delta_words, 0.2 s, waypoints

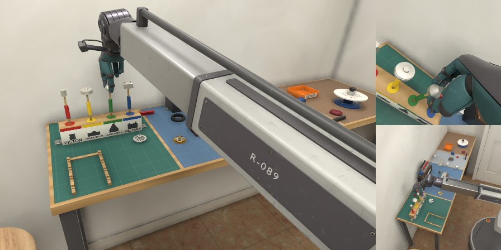R -238 306 793, 1 100 -1, -44 1 90, 23, tips 15 28 123, 24 66 123, 7 65 124, -9 31 78, -18 32 70. Base. Camera 475, 2 48 88, 100 -4 0

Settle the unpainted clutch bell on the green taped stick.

R right 0 close 15t500502499i500497500m500498499r500500500l500500500 B500500500
